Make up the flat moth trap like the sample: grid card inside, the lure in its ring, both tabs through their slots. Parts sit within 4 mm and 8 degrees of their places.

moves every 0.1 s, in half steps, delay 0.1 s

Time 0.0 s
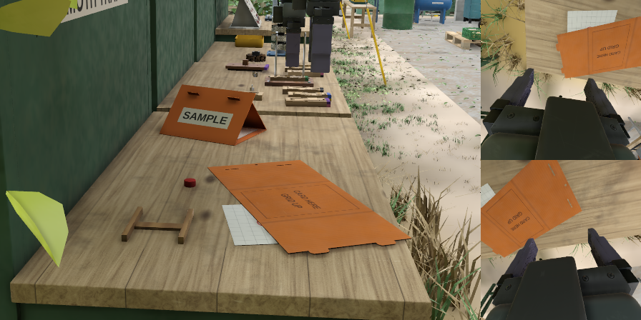C517 R530559634500600500505500600094e621498634 L533544522500600500505500600094e622504517

hold
B505502504
B517508515
B529514526
B536518532
B534517530
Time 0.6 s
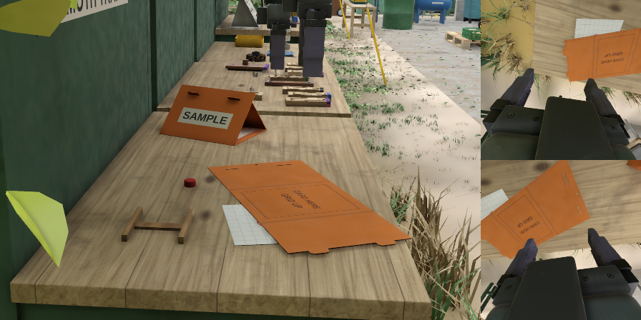C517 R518559621500600500500500600094e612498628 L527544510500600500500500600094e617504512

B524511521
hold
hold
hold
hold
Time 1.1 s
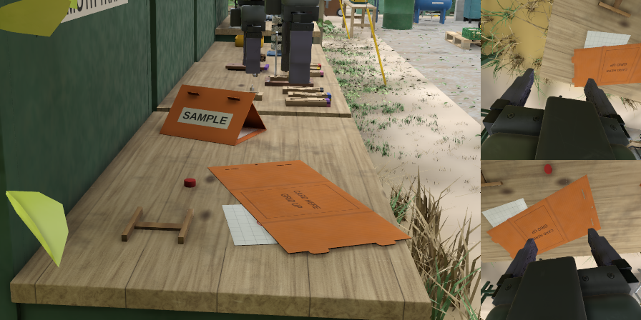C517 R508559610500600500495500600094e597498619 L523544499500600500495500600094e611504503

hold
hold
R505500502500500504460 L495506515500502504460
R508500504499502509460 L487512533501504508460
R513502506500502513460 L483518551501504515460
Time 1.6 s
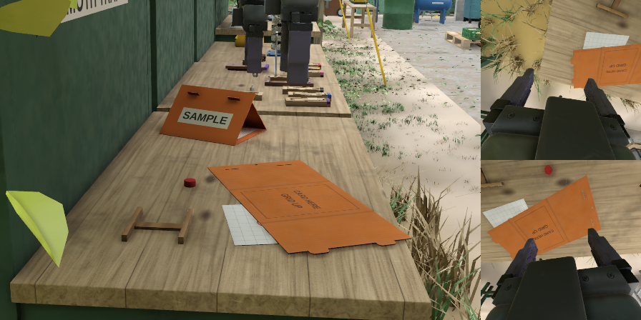C517 R508559610498600500495500600094e599499619 L521544501498600500496500600094e611504503

R515500505501502519500 L474522563501506519460
R520500508500504523460 L470526575501508521460
R522502509500504523460 L467528583501508525460
R522500509500504523460 L466530585501508525460
R522498507498504524460 L467530585501508525466
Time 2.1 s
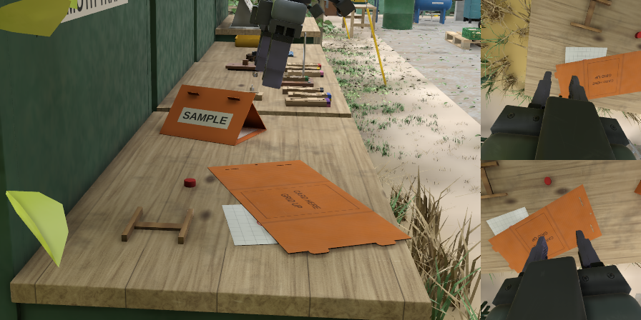C517 R513559611481598500498499600054e613509622 L514550518481598501502499600034e614506506

R519498506499502522461 L469524578502508523500
R517500506501502519500 L475522565501508521500
R512500504499502515500 L476516551502506516500
R510500505499502513500 L483514540500504513500
R505498502499502509500 L488508530502504510500
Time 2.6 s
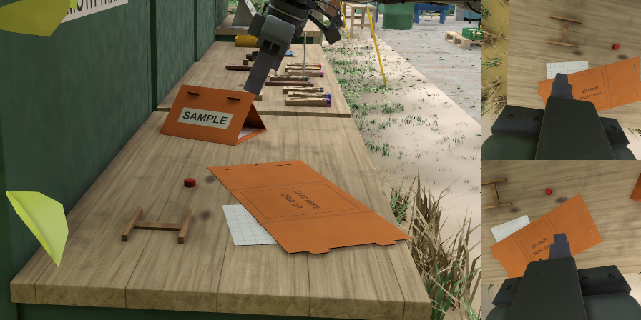C517 R518559613462593500500500600000e628516625 L507557537463593504509500600000e613505507

R505500502500502504500 L494506517500502506500
R500500500501500502500 L496504508
hold
R500500500
hold
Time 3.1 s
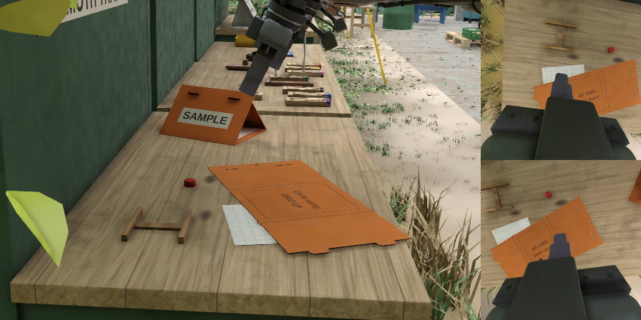C517 R519559613458591501501500600000e631517626 L505559542458591504510500599000e612505507

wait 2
R500502500 L500502500
R500510500e502510499 L500508500e499510498
R500520500e502522499 L500518500e499522498
R500530500e500530500 L502530499e502532499
R500536500e500536500 L500538500e500536500
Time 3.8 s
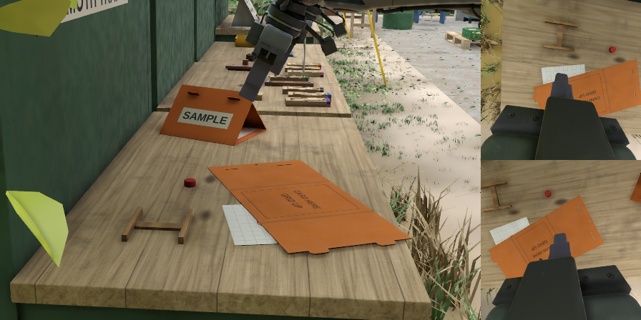C517 R519561614458591501501500600000e631520626 L505561542458591504510500599000e612507507

R500544500e502540499 L500546500e500540500
R500550500e502542499 L500550500e500540500
R500548500e502540499 L500548500e500540500
R500542500e502540499 L500542500e500540500
R500540500e503540501 L500538500e502540499
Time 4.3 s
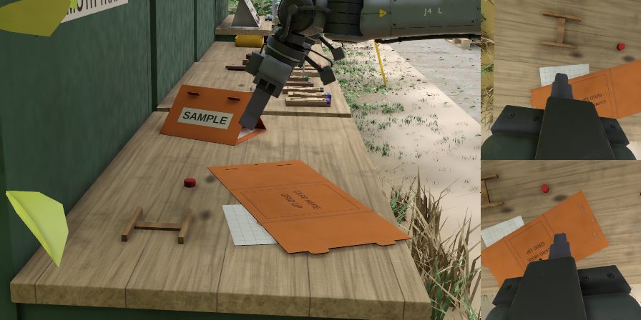C517 R519575614458591501501500600000e631530626 L505575542458591504510500599000e612518507

R500538500e501540502 L500538500e502540499
R500538500e500540500 L500540500e500540500
R500536500e500540500 L500536500e500540500
R500538500e502540499 L500538500e500540500
R500538500e500540500 L500540500e500540500
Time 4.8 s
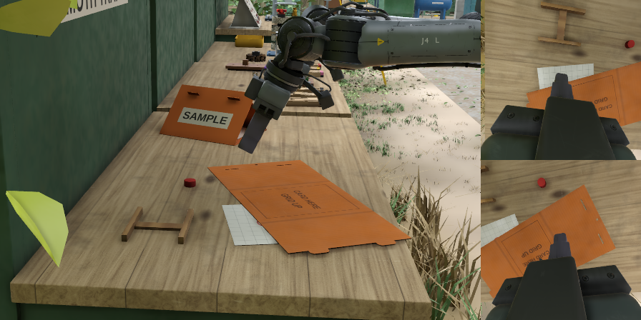C517 R519586613458591501501500600000e631541626 L505586542458591504510500599000e612529507

R500540500e500540500 L500540500e500540500
R500542500e500540500 L500540500e500540500
R500542500e502540499 L500542500e500540500
R500540500e502540499 L500540500e500540500
R500538500e501540502 L500538500e500540500
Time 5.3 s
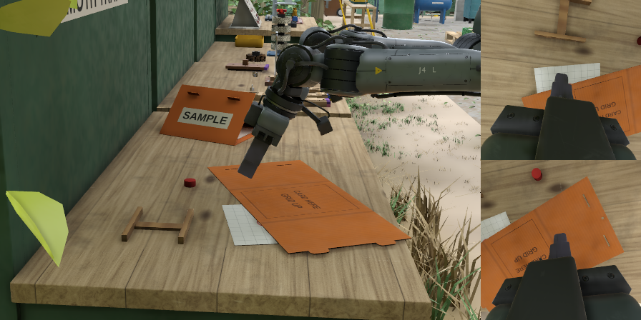C517 R519596614458591501501500600000e631553626 L505596542458591504510500599000e612540507

R500536500e501540502 L500536500e500540500
R500538500e500540500 L500538500e500540500
R500540500e500540500 L500540500e500540500
R500540500e500540500 L500540500e500540500
R500538500e500540500 L500538500e500540500
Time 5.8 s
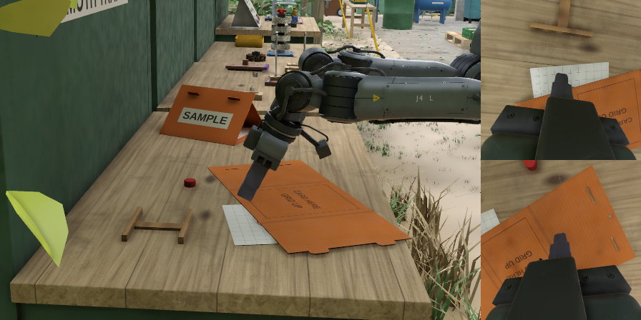C517 R519607613458591501501500600000e631564626 L505607542458591504510500599000e612551507

R500532500e500540500 L500532500e502540499
R500522500e500534500 L500524500e502536499
R500512500e500520500 L500512500e500520500
hold
hold
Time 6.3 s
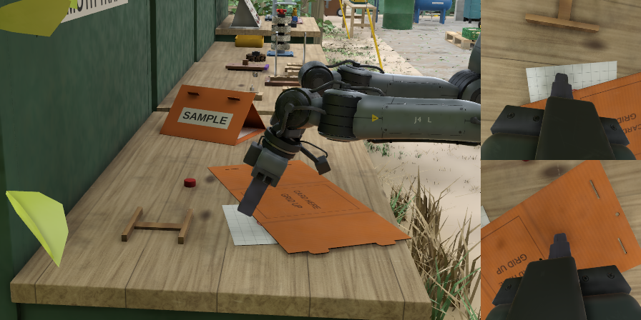C517 R519614614458591501501500600000e631573626 L505614542458591504510500599000e612561507

hold
hold
hold
R500516500 L500516500
R500530500 L500530500
R502532499 L502532499
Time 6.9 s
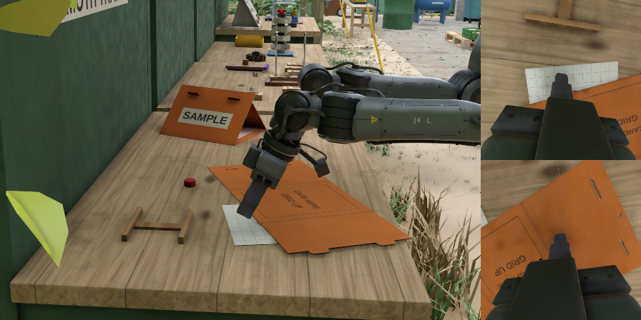C517 R519616614458591501501500600000e631573626 L505616542458591504510500599000e612560507

R500526500 L500526500
R500518500 L500518500
R500510500 L500510500
R500508500 L500508500
R500510500 L500508500
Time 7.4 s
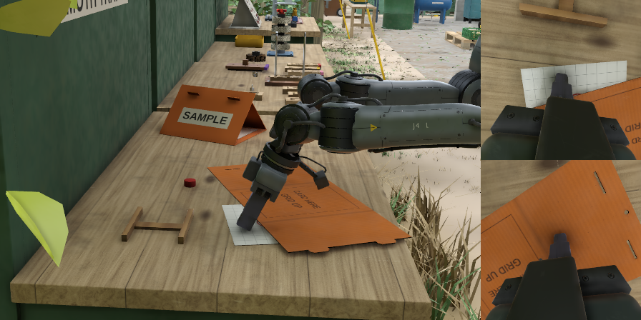C517 R519621613458591501501500600000e632573626 L505622542458591504510500599000e612560508

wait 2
R508506510 L496506484
R516504520 L492504467
R525504533 L488504445
R532504541 L485504431
R538504550 L482504422
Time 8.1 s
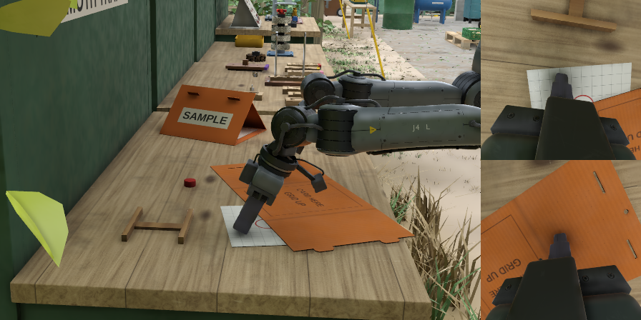C517 R521621618458591501501500600000e635574626 L503622536458591504510500599000e611560505

R541504553 L481504413
R542504555 L479504410
R542504555 L479504410
R538504550 L481504420
R533504543 L482504430
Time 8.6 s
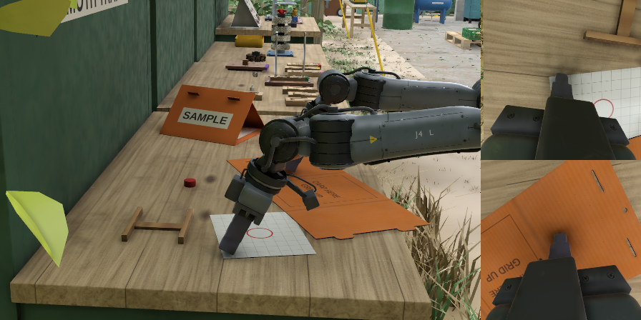C517 R531621631458591501501500600000e646576625 L498622516458591505510500599000e608557497

R526504535 L485504444
R521504527 L490504457
R516504520 L495504470
R511504513 L497504480
hold
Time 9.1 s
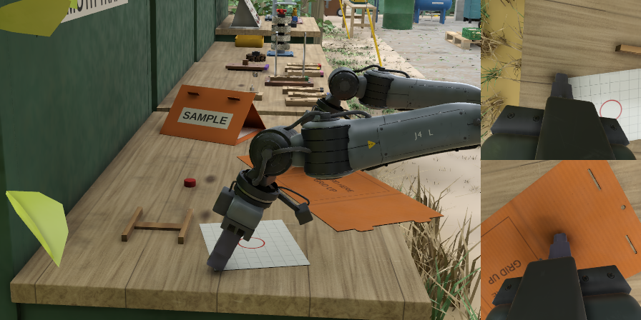C517 R538621641458591501501500600000e650576622 L494622499458591505510500599000e605554492

R503504501
L502504499
hold
hold
R493504486 L503504501
R481504471
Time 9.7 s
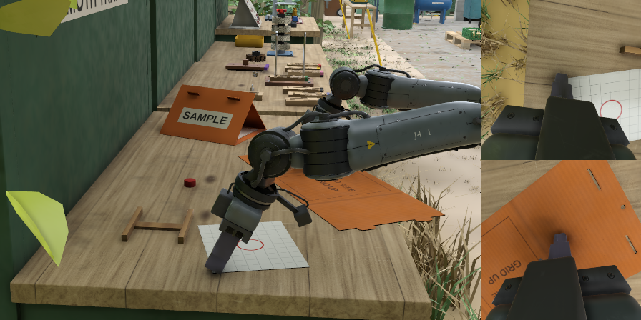C517 R539621642458591501501500600000e650576622 L493622498458591504510500599000e604553492

R471504457
R470504454
R471504455
R475504462
R483504472
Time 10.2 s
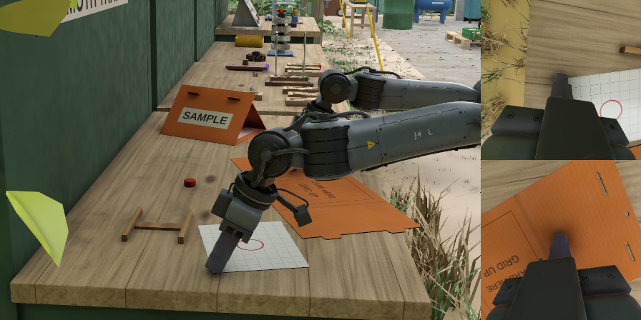C517 R531621631458591501501500600000e645576626 L493622498458591504510500599000e604553492

R489504481
R494504489
hold
hold
R497492486 L503500501500498500500
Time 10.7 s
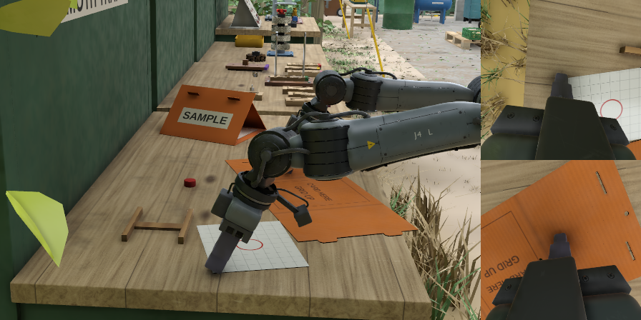C517 R529621628458591501501500600000e642576627 L493622498458591504510500599000e604553492

R490480474500498500500 L504494500500496500500
R480472456500496500500 L504486500500494500500
R471474440500494500500 L504478500500492500500
R465476423498492501500 L508474499500492500500
R464480413498492501500 L515476499500490500500
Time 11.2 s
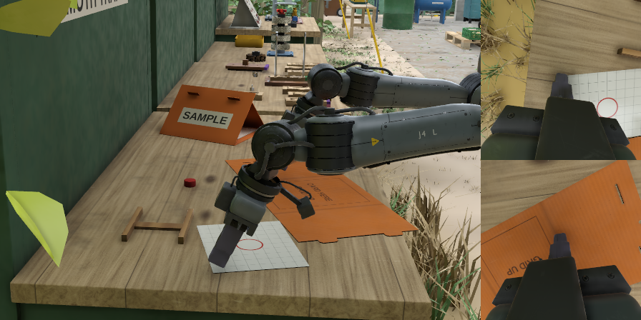C517 R524616616458591499498500600000e638575627 L494618498458591502505500600000e606555492

R464486409500492500500 L518480497500490500500
R462488410500494500500 L521482499500490500500
R462490410500494500500 L522484496500490500500
R462492410500492500500 L525488497500490500500
R462494410500492500500 L526492497500490500500
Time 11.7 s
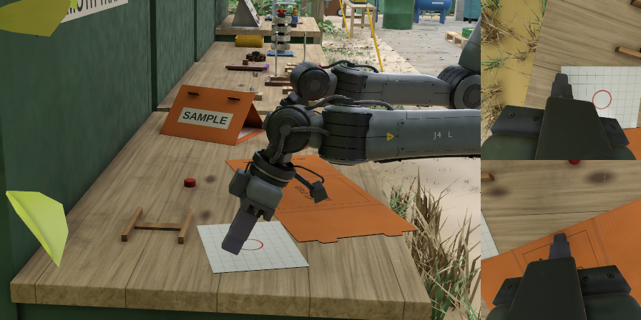C517 R514612594458591497492500600000e624570622 L499613497458591498496500600000e612560492

R462496410500492500500 L526494497500490500500
R462500410498492501500 L528498496500488500500
R463502411499492503500 L526504497500490500500
R468504420501494502500 L523510498500490500500
R472506429500494500500 L518512497500492500500
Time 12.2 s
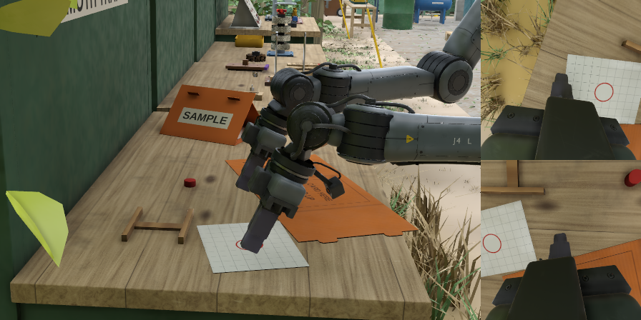C517 R504612569458591493484500599000e609561610 L507612496458591494486500599000e620565491

R477508444 L510512498500494500500
R483510459500496500500 L504512500500496500500
R490512474500496500500 L503510501500496500500
R495512487 L502506499
R498508494
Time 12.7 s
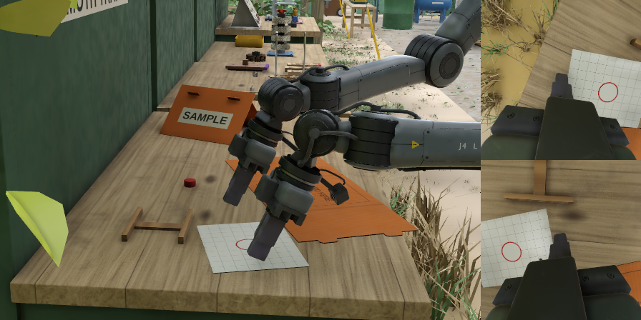C517 R498614554459591492480500598000e600551600 L510615496458590491480500598000e622566491

L500502500
hold
hold
hold
hold
R501512497 L501512504
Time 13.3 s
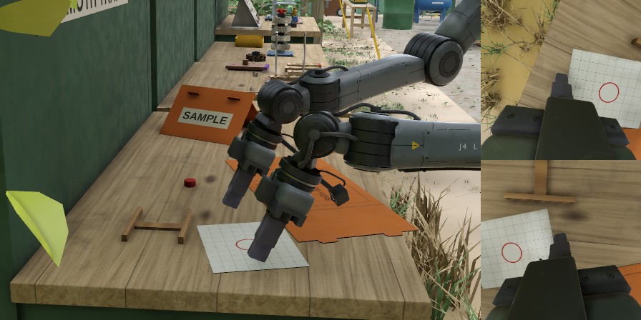C517 R498615554459591492480500598000e600550599 L510616496458591491480500598000e623566490

R504524492 L502524506
R504526494 L501526504
R503522497 L501522502
R499516498 L498516501
R500510500 L500512500
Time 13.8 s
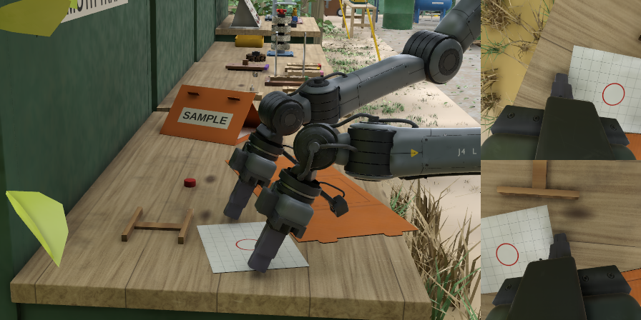C517 R498621553459591492480500598000e599549598 L510621497458591491480500598000e623566490

R500506500 L500506500
R500506500 L500506500
hold
hold
R501504497 L501504504
R502502493 L500502506
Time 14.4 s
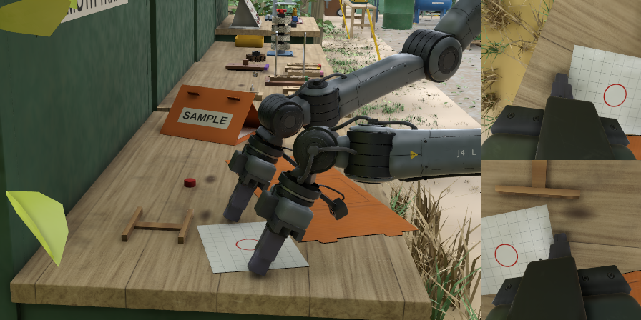C517 R498622553459591492480500598000e599548597 L510622497458590491480500598000e622566490

R503500490 L500502511
R504500488 L498502511
L499502509
R500500496 L498500507
R500496494 L498498507
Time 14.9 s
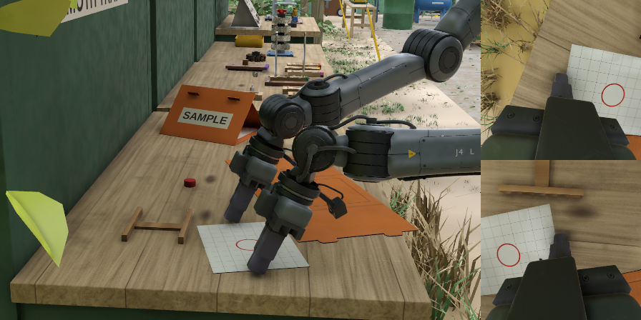C517 R499622551459591492480499598000e599548597 L510622498459591491480501598000e622566491

R498492494498498501500 L496492508
R496484495498496501500 L499486509502498499500
R497482499498494501500 L503482514502496499500
R502482510498492501500 L511480524503494501500
R508482521497490499500 L522482537503490501500
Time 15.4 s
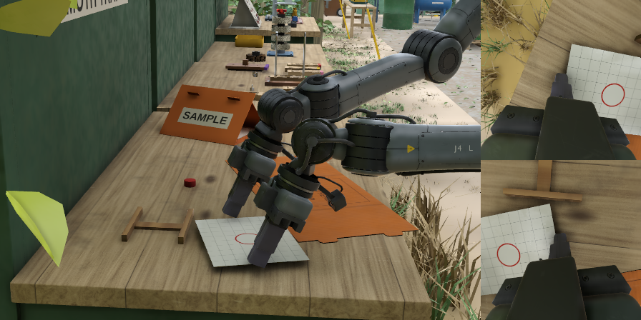C517 R498619552458590491477499597000e599549598 L510619499459591490477501597000e622566491

R514486531499488498500 L531488550503488501500
R515490539500484500500 L539490560503486501500
R517494545498482501500 L545492569500484500500
R519496551497480499500 L549494574500482500500
R519496551497478499500 L548496578503480501500
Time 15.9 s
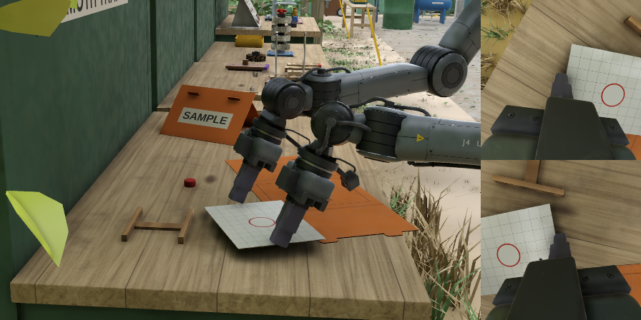C517 R501616563460591486465499594000e605557606 L521616512461591484464501593000e627568491

R517496551498480501500 L548496578503480501500
R519498551499480498500 L546494579503482501500
R518498549499478498500 L546496579503482501500
R518498549497478499500 L544496580503480501500
R521502550497480499500 L545498581502480499500
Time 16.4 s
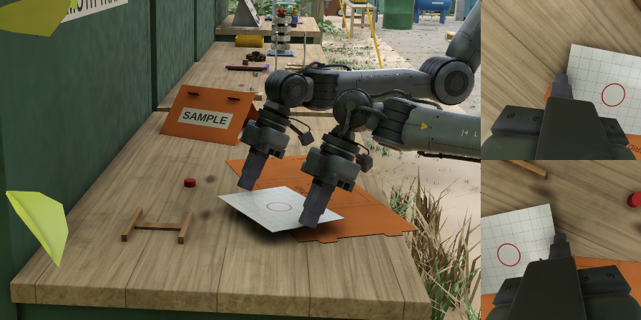C517 R505615579464591478448499585000e612564614 L534615532464590477448501585000e626568490

R521504550499480498500 L545498581502480499500
R523502549499480498500 L545500581503480501500
R522502547499480498500 L543500582503480501500
R524506547499480498500 L543500582503482501500
R524506547499478498500 L542500585503482501500
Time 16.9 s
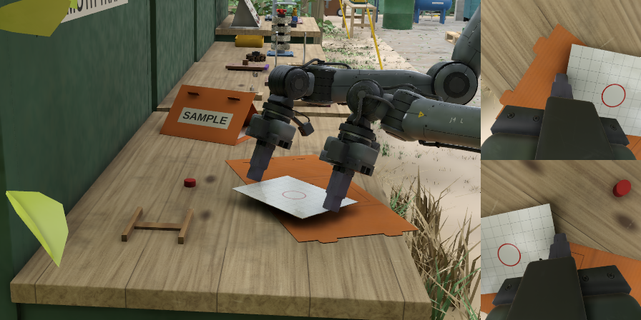C517 R510615592468591473434499575000e615566616 L545616551469590471433502575000e619565498

R524508547497478499500 L541502583503480501500
R522508541499482498500 L537502576503482503500
R520508535499484498500 L531502565503484503500
R519510527499486498500 L525504555503488501500
R517510522499488498500 L519504546503490501500
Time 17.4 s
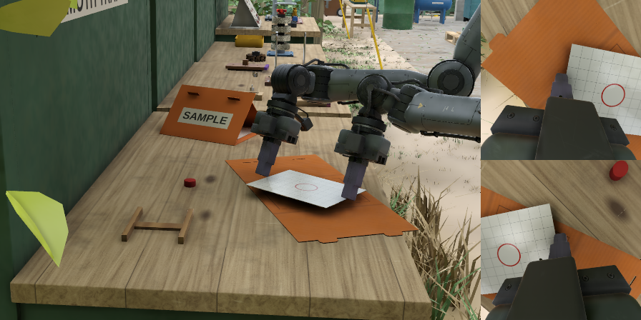C517 R515617605473590467421499562000e615566617 L557617571474590466421501561000e616562513

R514510514499492498500 L513504534503492501500
R509510507499494496500 L506506523
R507512502 L502508512503498501500
R506512498 L498510507
R506514498 L498510505
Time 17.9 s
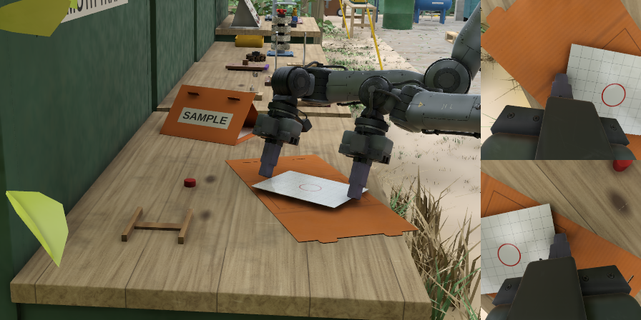C517 R516619609475590466418499558000e614566618 L561620577477591465418501557000e617562521

R506512498 L498506505
R502508499 L497502503
R498504501 L500500500
R497500503 L503498497
R493494505500500500500 L507494495501500502500
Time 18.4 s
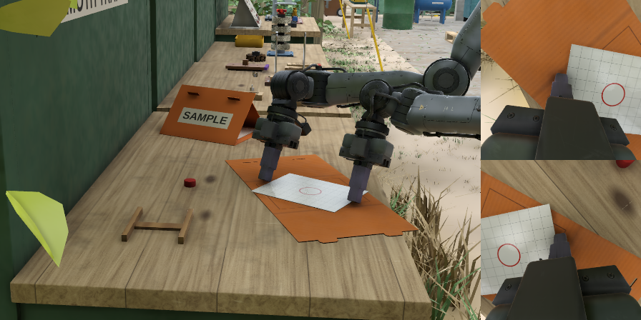C517 R516621609476591465418500557000e614566619 L561621577476591465418501557000e618562521

R492486507 L507486495
R494482507 L507482495
R497488503 L503488497
R500496500
hold
